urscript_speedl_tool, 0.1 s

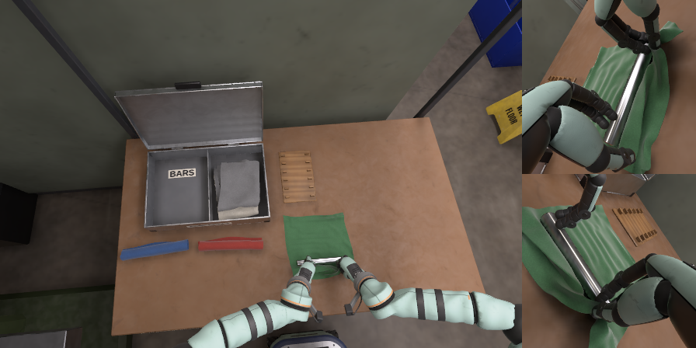R 261 999 48, 0 100 0, -36 0 93, 0, tips 14 36 105, 18 47 105, 2 39 105. L 142 994 33, 0 100 0, -44 0 -90, 36, tips 13 -15 105, 18 -63 105, 3 -64 105. Base. Camera 1891, 0 94 35, 100 0 0

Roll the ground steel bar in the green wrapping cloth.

speedl(in_tool([0.013, -0.011, 0.021, 0.00, 0.00, 0.00]), a=5) # right
rq_move(255) # right
set_thumb([0.000, 0.000, 0.000]) # right
set_index([0.000, 0.000, 0.000]) # right
set_middle([0.000, 0.000, 0.000]) # right
speedl(in_tool([0.003, 0.015, 0.011, -0.08, 0.03, 0.48]), a=5) # left
rq_move(142) # left
set_thumb([0.000, 0.000, 0.000]) # left
set_index([0.000, 0.000, 0.000]) # left
set_middle([0.000, 0.000, 0.000]) # left
set_base([0.000, 0.000, 0.00])
